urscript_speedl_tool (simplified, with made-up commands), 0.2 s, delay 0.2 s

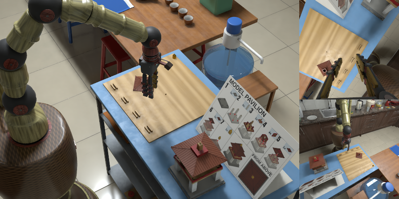R -4 1313 1279, 1 100 -1, -44 0 -90, 50. Camera 1507, -1 73 68, 100 1 0

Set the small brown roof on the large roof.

speedl(in_tool([-0.125, -0.195, 0.062, -0.01, 0.01, -0.39]), a=5)
rq_move(158)
